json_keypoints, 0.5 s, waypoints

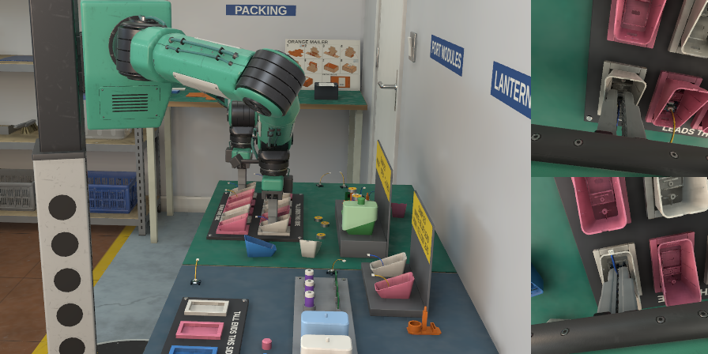R 361 -280 833, 0 1 -100, 31 95 1, 0. L 350 8 832, -1 1 -100, -30 -95 -1, 7. Base. Camera -44 -1805 1382, 24 93 -27, 97 -24 1
{"right": {"points": [361.6, -281.2, 952.9, 358.0, -289.4, 832.8, 364.3, -270.0, 833.0]}, "left": {"points": [350.9, 7.2, 951.8, 345.8, -4.4, 831.8, 353.8, 21.0, 831.9]}, "base": [0.0, 0.0, 0.000]}

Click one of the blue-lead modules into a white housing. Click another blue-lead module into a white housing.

{"right": {"points": [360.8, -280.9, 955.9, 357.8, -289.0, 835.8, 364.0, -269.9, 836.0]}, "left": {"points": [349.8, 7.2, 952.5, 344.8, -5.1, 832.4, 353.1, 22.0, 832.6]}}
